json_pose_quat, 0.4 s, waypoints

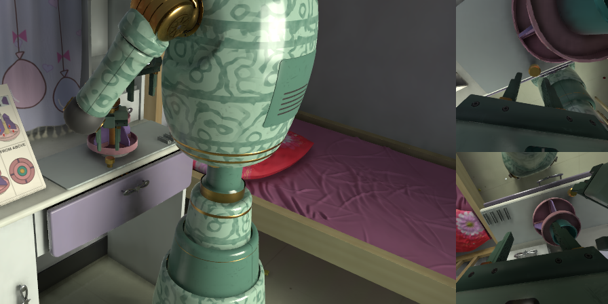R 395 -84 198, 0 0 -100, 6 100 0, 80. L 371 78 78, -1 0 -100, -63 -78 1, 41. Base. Camera -647 1036 752, 48 -77 -43, -82 -57 11
{"right": {"position": [0.395, -0.084, 0.198], "rotation": [0.002, 0.031, 1.000, 0.002], "gripper": 0.080}, "left": {"position": [0.371, 0.078, 0.078], "rotation": [0.003, 0.943, -0.333, -0.005], "gripper": 0.041}, "base": [0.000, 0.000, 0.000]}

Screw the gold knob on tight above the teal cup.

{"right": {"position": [0.364, -0.176, 0.207], "rotation": [-0.002, 0.031, 1.000, 0.000]}, "left": {"position": [0.372, 0.070, 0.072], "rotation": [0.003, 0.944, -0.330, -0.004], "gripper": 0.044}}
